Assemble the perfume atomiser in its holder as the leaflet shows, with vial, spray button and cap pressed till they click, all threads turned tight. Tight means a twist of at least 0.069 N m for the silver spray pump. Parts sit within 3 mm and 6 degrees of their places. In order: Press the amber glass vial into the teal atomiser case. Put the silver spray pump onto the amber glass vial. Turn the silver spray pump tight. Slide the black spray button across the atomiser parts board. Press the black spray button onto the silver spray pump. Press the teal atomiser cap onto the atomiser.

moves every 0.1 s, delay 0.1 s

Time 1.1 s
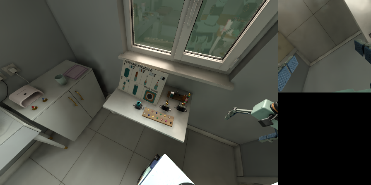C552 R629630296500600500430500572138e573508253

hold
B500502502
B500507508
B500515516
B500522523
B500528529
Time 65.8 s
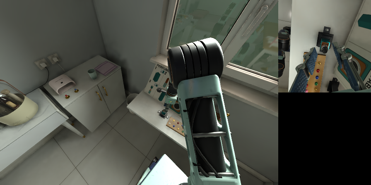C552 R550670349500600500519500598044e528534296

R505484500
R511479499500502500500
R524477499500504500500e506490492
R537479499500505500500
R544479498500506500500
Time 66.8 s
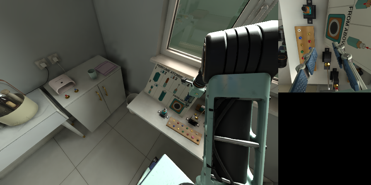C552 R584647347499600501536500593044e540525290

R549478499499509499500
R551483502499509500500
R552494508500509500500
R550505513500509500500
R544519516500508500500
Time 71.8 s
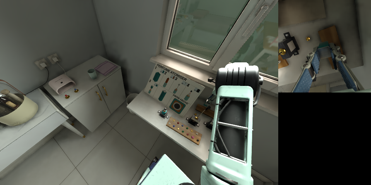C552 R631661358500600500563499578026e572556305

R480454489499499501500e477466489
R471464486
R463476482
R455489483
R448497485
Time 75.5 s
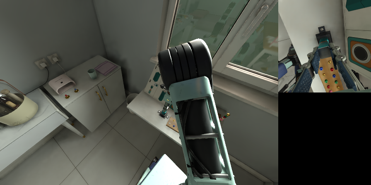C552 R551670349500600500560500580026e523535296

hold
hold
R500503500
R500506500
R500507500
R500507500
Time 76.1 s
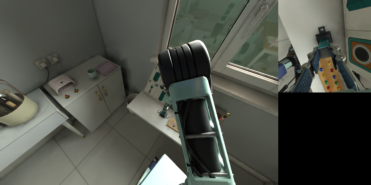C552 R551672349500600500560500580026e523536297

R500506500
R500508500
R500509500
R500511500
hold
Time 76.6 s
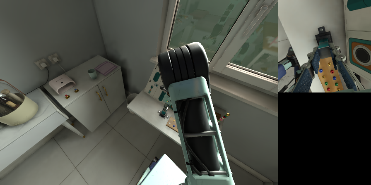C551 R551673350500600500560500580026e523537298

hold
R500506499
R500501499
R500498500
R500495500
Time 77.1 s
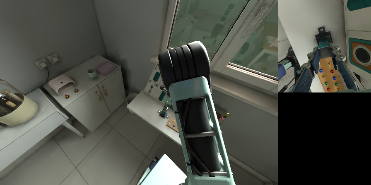C552 R551672349500600500560500580026e523537297

hold
hold
hold
R500502500
R500505500500500500515
hold
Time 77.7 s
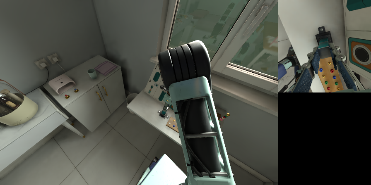C552 R551672349500600500560500580026e523537297

hold
hold
R500499500
R500495500
R500490499
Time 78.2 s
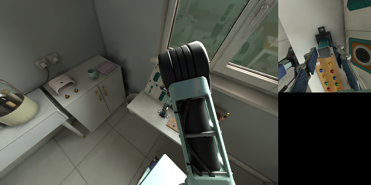C552 R551672349500600500560500580041e523537297

R500484499
R500479500
R500472500
R500469500499500500519
R500464500
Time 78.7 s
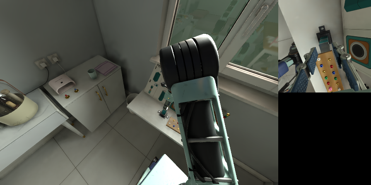C552 R551662349500600500560500580041e523531292

R500462500
R500466499500500500500
R500471500
R500479500
R500487500
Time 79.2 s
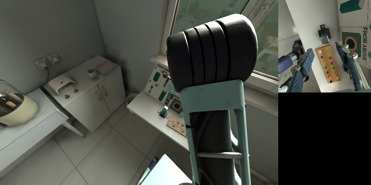C552 R551644349500600500560500580060e523522283

R500494500
hold
R500500501
hold
hold
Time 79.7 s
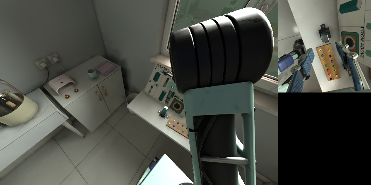C552 R551640349500600500560500580060e523520282

hold
hold
hold
hold
hold
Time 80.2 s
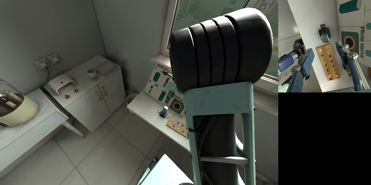C552 R551640349500600500560500580060e523520282

hold
hold
hold
hold
hold
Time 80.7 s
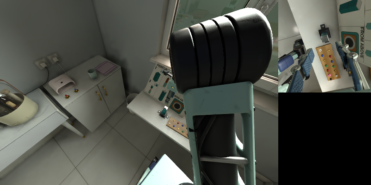C552 R551640349500600500560500580060e523520282

done
